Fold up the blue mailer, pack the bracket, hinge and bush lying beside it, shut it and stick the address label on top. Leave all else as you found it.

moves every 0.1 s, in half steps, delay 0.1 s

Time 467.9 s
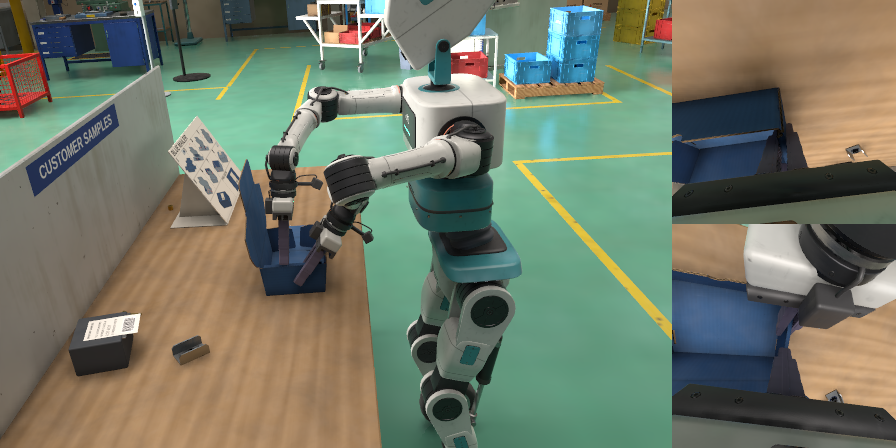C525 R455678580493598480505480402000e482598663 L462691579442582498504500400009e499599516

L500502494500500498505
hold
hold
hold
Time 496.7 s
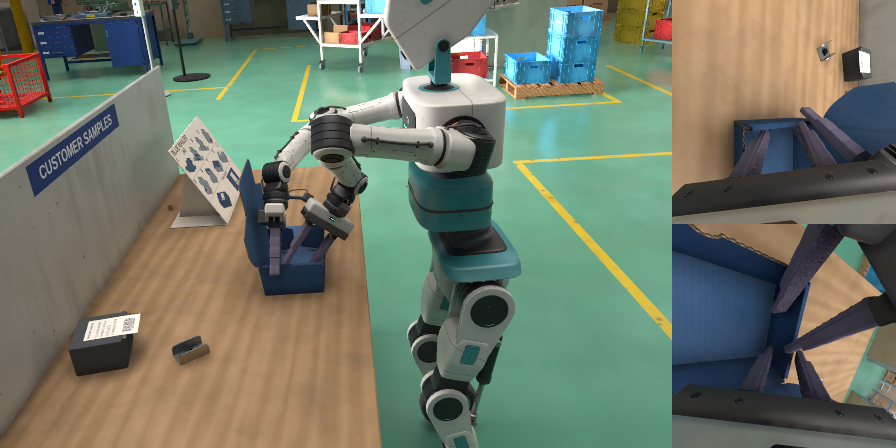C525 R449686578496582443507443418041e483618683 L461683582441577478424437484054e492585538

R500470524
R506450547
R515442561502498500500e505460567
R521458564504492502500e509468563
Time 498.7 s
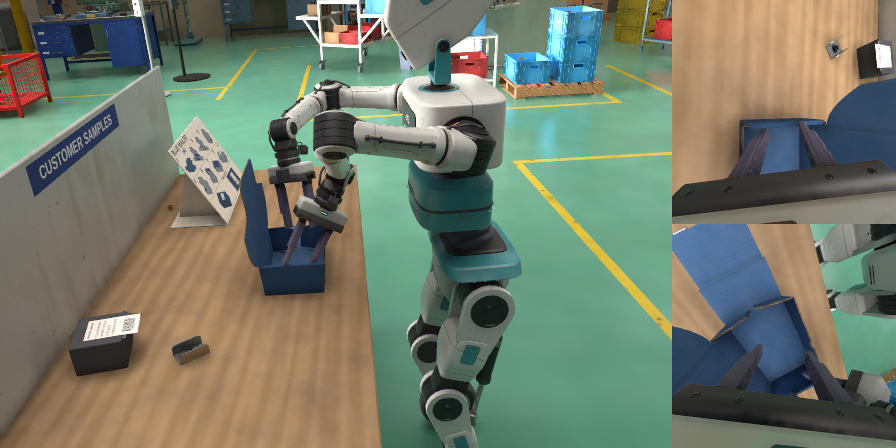C525 R464671619511596476583478450078e486602704 L462683582454586478415450485055e493582535

R499508534513466507500
R495510534513466509500
R491512533511466509500
R485514533511466509500
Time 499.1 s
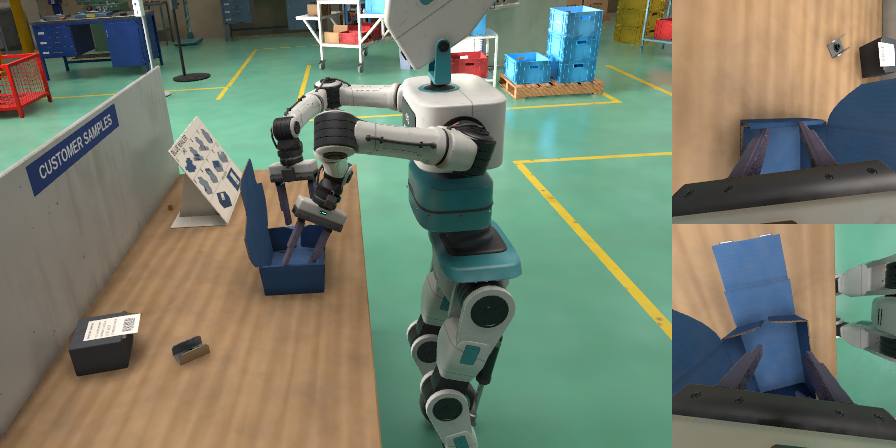C525 R465673627509599487595487472078e486601705 L462682582455587478414451485055e494582535

R481516531511468509500e500492500
R477518534511470507500e500492500
R475522536509474507500e502500504
R480528524506484504500e502506504
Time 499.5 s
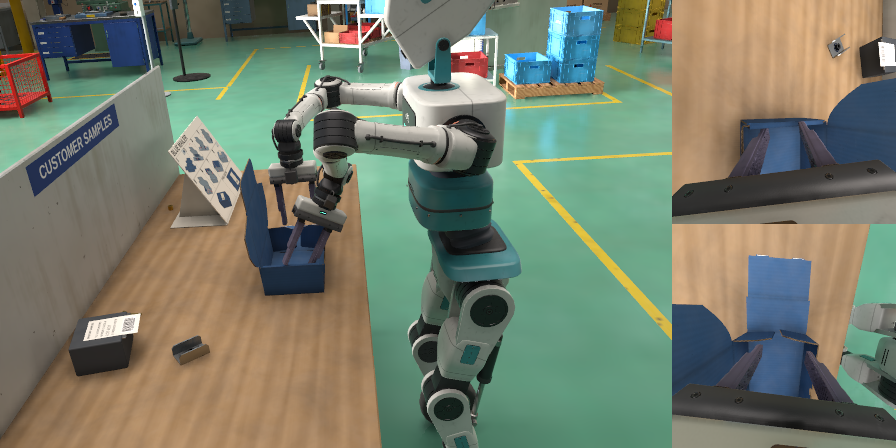C525 R462676634505600497600495496078e486599705 L462682582455587478414452485055e493581535

R489530507
R494528500502500504500
R496526498500500506500
R496526498500500502489
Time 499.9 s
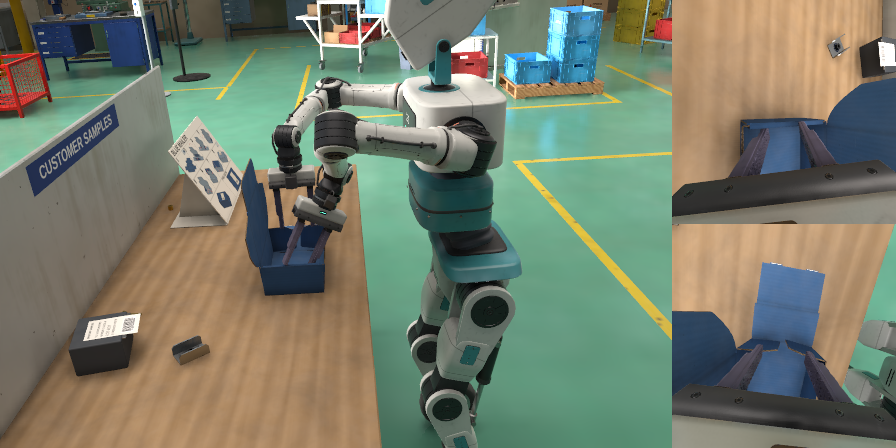C525 R460680637500600500600500503077e486601706 L462683582455587478414452485055e494582535

hold
R502526500500502498500
hold
hold
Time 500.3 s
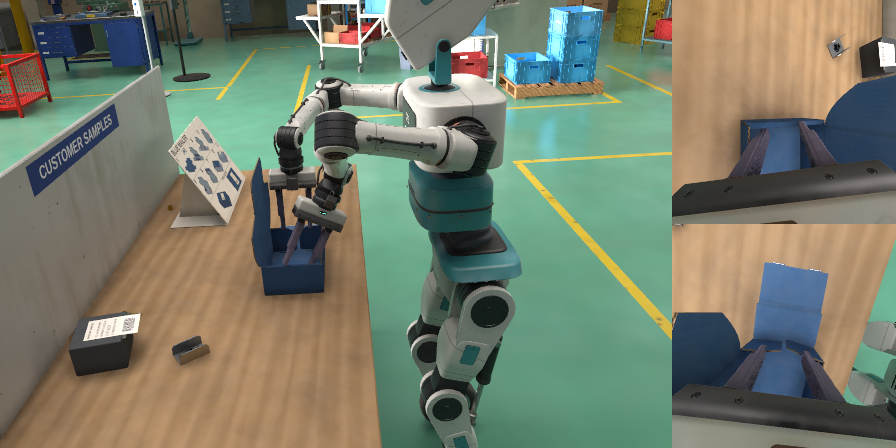C525 R459681637499600500600501503065e487601706 L462683582455587478414451485055e494582535

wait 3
L513540493
L515548493
L517552491501500484500
L517556491
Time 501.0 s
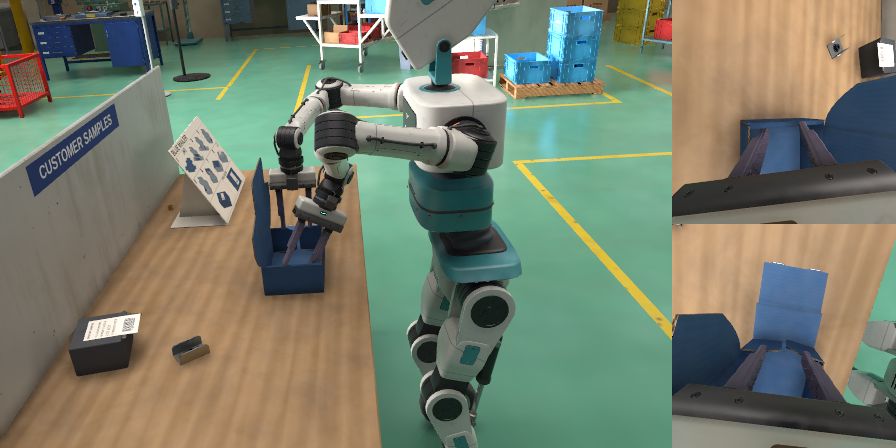C525 R459681637499600500600501503065e487601706 L462683582454586478415450485055e493582535

hold
L517554491
L513540493e501508488
L509526493
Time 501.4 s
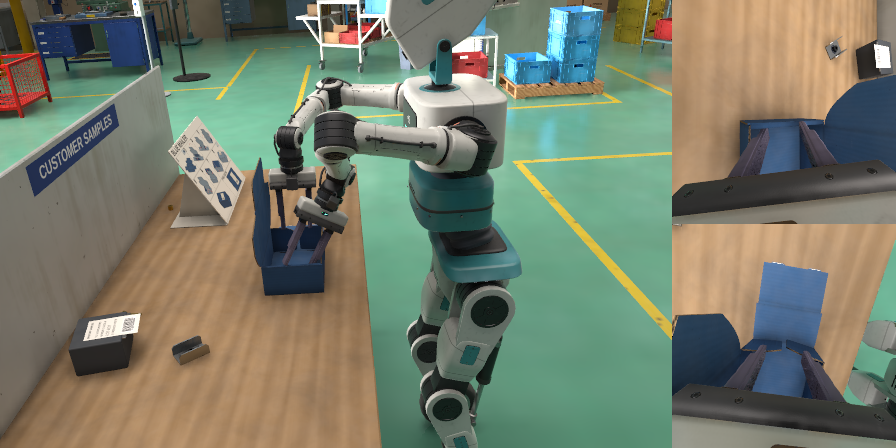C525 R459681637499600500600501503065e487601706 L462683582453585477415449485056e493583536

L504516494
L502508494
L502508496
hold
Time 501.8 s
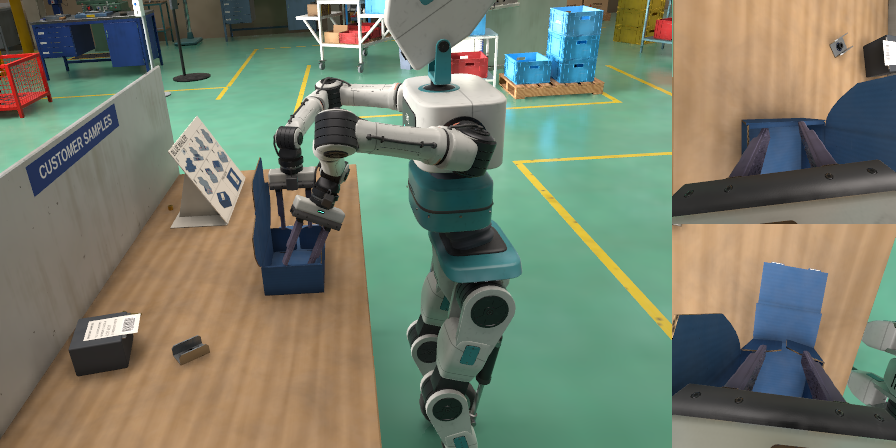C525 R459681637499600500600501503065e487601706 L462682582459589479412455484054e494581534

hold
R511490517500510500500 L504514494
R519464536500522500460 L504518494
R518466548500538500460 L506522495
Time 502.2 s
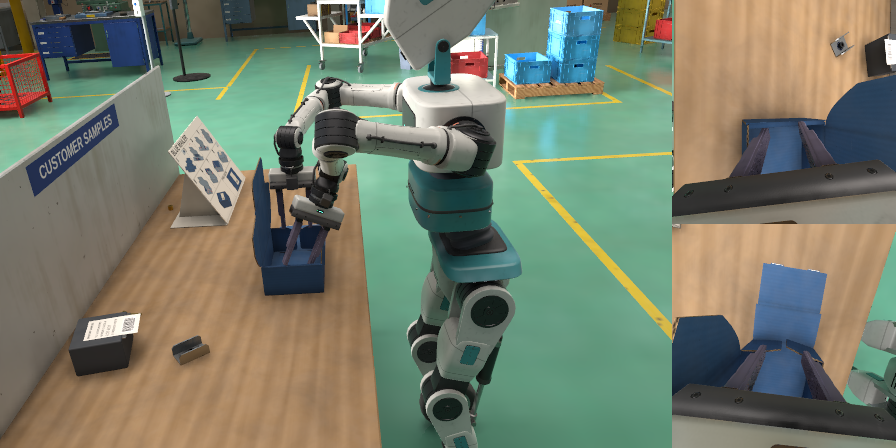C525 R460680639500600500600500500066e487600708 L462682582459589479412456484053e494581534

R514488553500550500460 L508526495
R509506557500554500500
R505512559500554498460e530500547
R503516558500554498468e529500540
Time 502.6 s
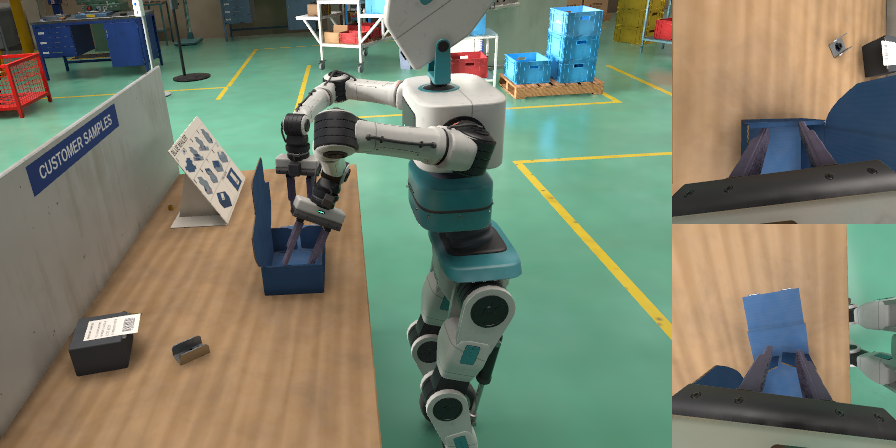C525 R464675651498600500594501466032e493599719 L462682582457588478413454485054e494581534

R497516556500554498500
R492520553502554500500
R490526553502554500500
R488526553500554500500
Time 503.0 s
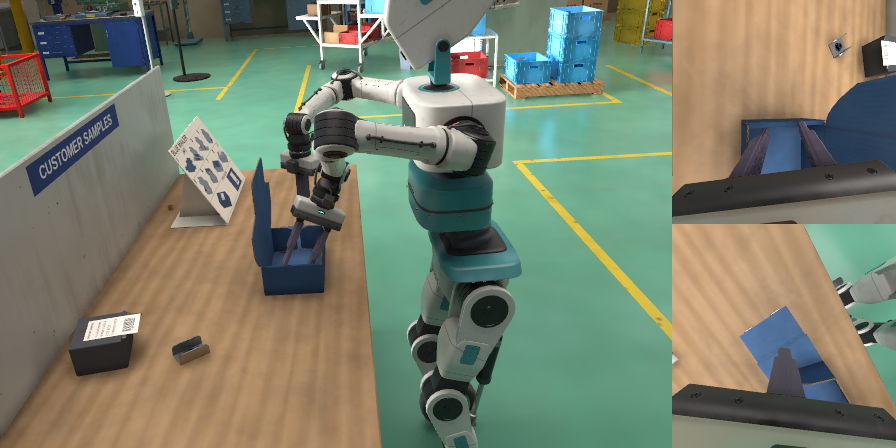C525 R464679663499600500572501431000e500599728 L462682582457588478413454485054e494581534

R486526553500554498500
R484526551500554498500
R484528551500554500500e518504520
R486534547500554500500
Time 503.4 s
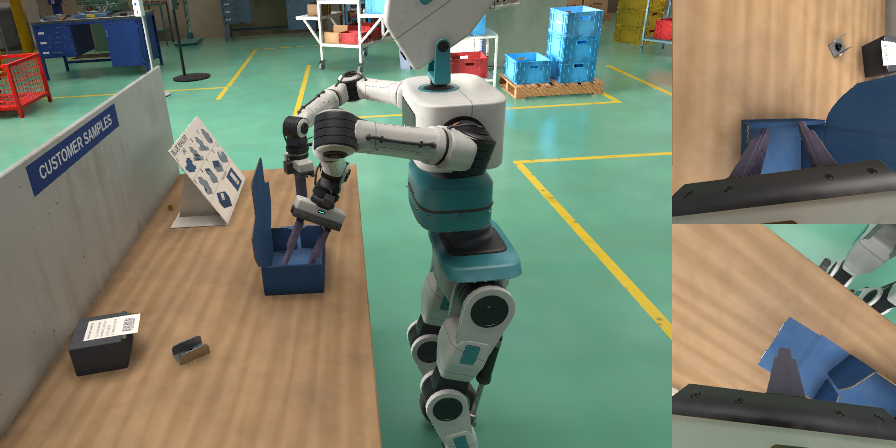C525 R461684675500600500538500407000e505602733 L462682582457588478413454485054e494581535

R487540539502552500500
R490552527502534500500
R495560516500514500500
R498552506500504500500
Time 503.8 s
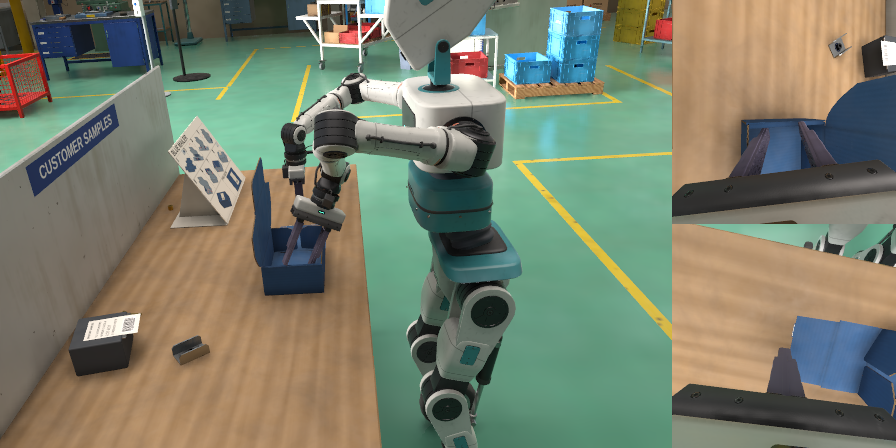C525 R458693684500600501503501400000e508605736 L462682582457588478413454485054e494581534

R498538500
R498520500
hold
hold
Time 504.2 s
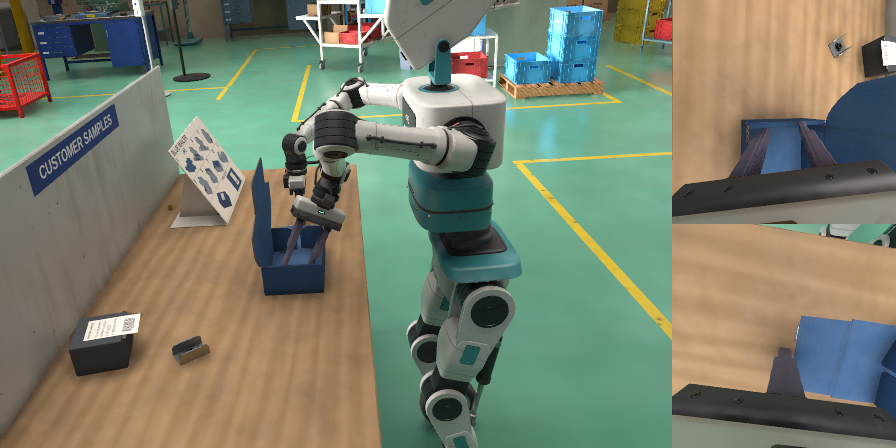C525 R458700685500600501501501400000e507608735 L462682582457588478413454485054e494581535

R503510490
R506510480
R506510476
R504508476
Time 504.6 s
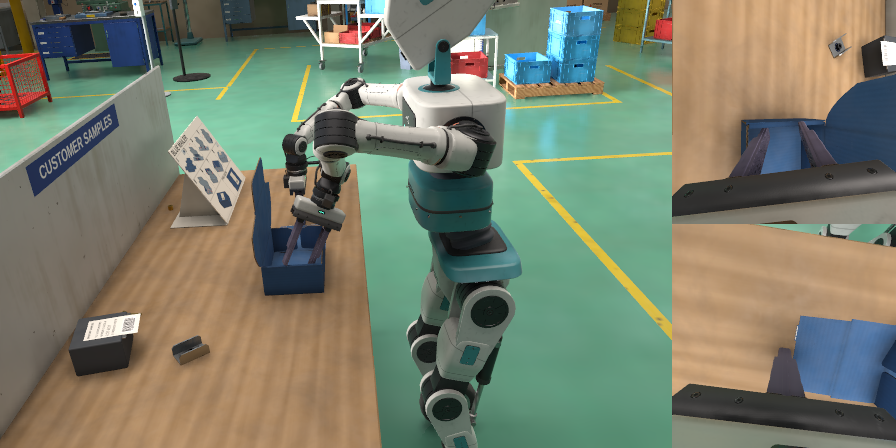C525 R458700684500600502501502400000e507608735 L462682582457588478413453485054e494581535

R504504480
R503494486496500500500
R501478486488500499500
R497460482478500500500
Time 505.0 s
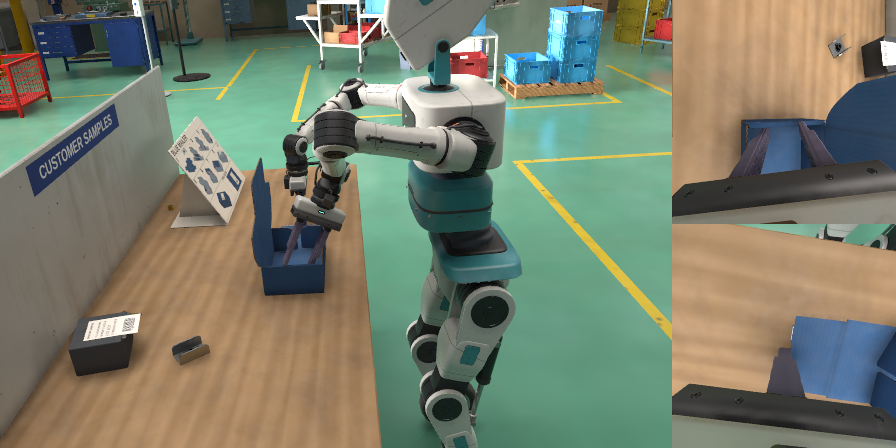C525 R459700682500600501501501400000e506608734 L462682582457588478413454485054e494581535

R498454476470500500500
R499454468464498499500e534490527
R500460456462498501500e530492523
R498472448466500501500
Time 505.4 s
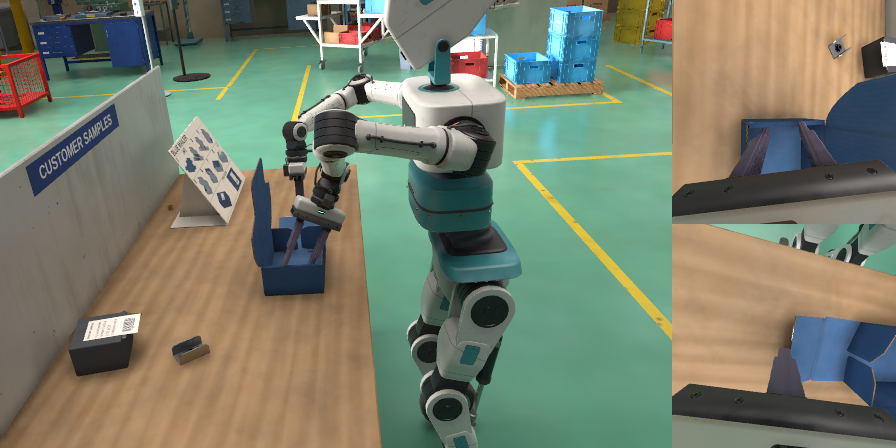C525 R459690679500598479500479402000e513606740 L462682582457588477413454485054e494581535

R499510444
R498550448502498498500
R500562454520498500500
R499554458532500501500
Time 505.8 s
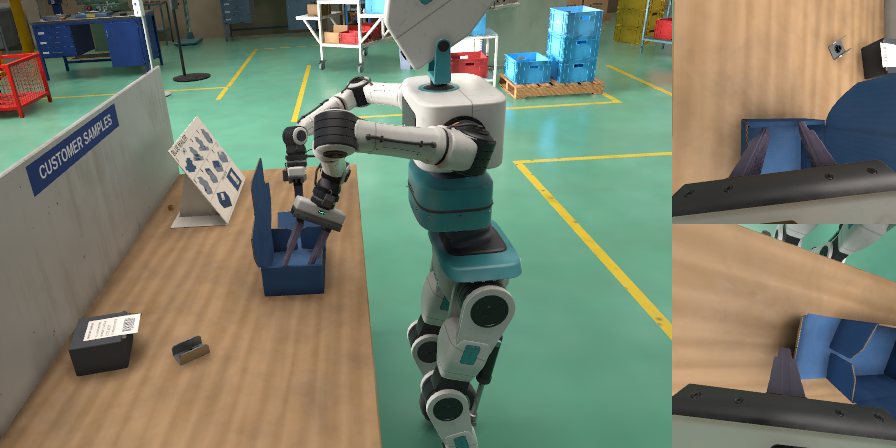C525 R459694669500596472501472404000e512608739 L462682581457587477413453485054e494581535

R501548458530500498500
R497528468522500500500
R499498482506500500500
R499488486488498499500
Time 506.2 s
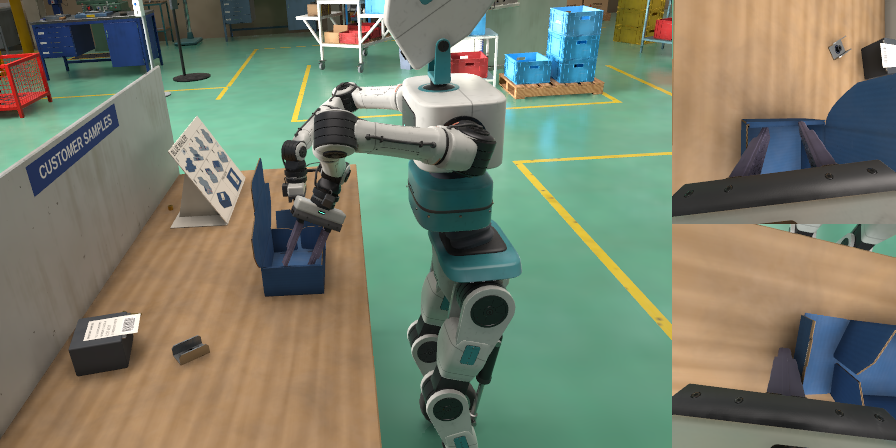C525 R459700662500600491500491400000e500610728 L462682581457587477413453485054e494581535

R499474488478498500500
R499464486472500500500
R500460480468500499500e531490533
R498458474466500499500e532494531
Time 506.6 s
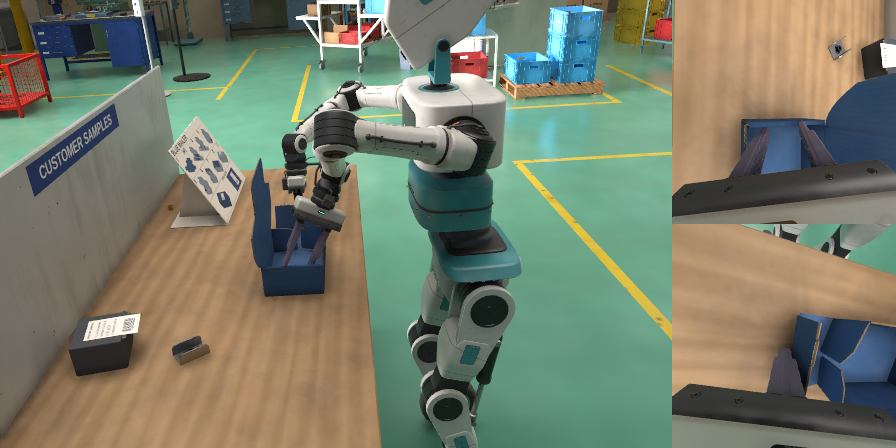C525 R460694659500596474501474404000e504610732 L462682581457587477413453485054e494581535

R497460468464500499500
R497464466462500501500
R497468464462500501500
R497472464464500499500
